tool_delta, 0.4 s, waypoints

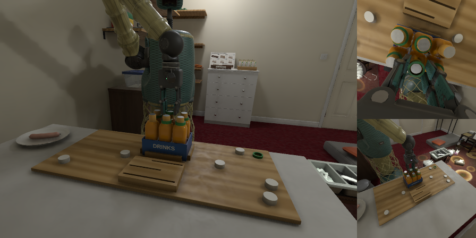R -26 189 684, 0 100 0, -97 0 23, 36. Camera 373, 1 32 95, 100 -3 0

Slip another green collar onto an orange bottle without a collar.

R499499518500500500464
